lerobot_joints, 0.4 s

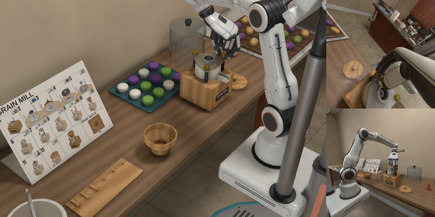R joints 17 19 89 -68 127 97, 474 -235 217, -1 0 -100, -93 -37 0, 16, tips 20 48 176, 34 85 178, 9 85 177, -14 57 84, -30 57 76. Torso joints 456. Base. Camera -419 1211 1275, 50 -59 -63, -76 -65 1
{"j1.pos": 17.5, "j2.pos": 19.2, "j3.pos": 88.7, "j4.pos": -68.0, "j5.pos": 127.4, "j6.pos": 96.8, "grip.pos": 12, "thumb_x.pos": 19.7, "thumb_y.pos": 48.2, "thumb_z.pos": 175.8, "index_x.pos": 34.1, "index_y.pos": 85.5, "index_z.pos": 178.2, "middle_x.pos": 8.6, "middle_y.pos": 85.5, "middle_z.pos": 176.9, "ring_x.pos": -13.6, "ring_y.pos": 56.9, "ring_z.pos": 84.3, "little_x.pos": -30.1, "little_y.pos": 57.4, "little_z.pos": 75.9, "t1.pos": 455.8, "forward.pos": 0.0, "left.pos": 0.0, "turn_left.pos": 0.0}

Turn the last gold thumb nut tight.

{"j1.pos": 14.8, "j2.pos": 12.4, "j3.pos": 97.7, "j4.pos": -66.9, "j5.pos": 112.0, "j6.pos": 89.9, "grip.pos": 16, "thumb_x.pos": 19.4, "thumb_y.pos": 44.2, "thumb_z.pos": 176.0, "index_x.pos": 34.2, "index_y.pos": 88.0, "index_z.pos": 178.4, "middle_x.pos": 8.9, "middle_y.pos": 88.1, "middle_z.pos": 177.0, "ring_x.pos": -13.5, "ring_y.pos": 57.3, "ring_z.pos": 86.3, "little_x.pos": -29.2, "little_y.pos": 56.5, "little_z.pos": 77.9, "t1.pos": 455.8, "forward.pos": 0.0, "left.pos": 0.1, "turn_left.pos": 0.0}
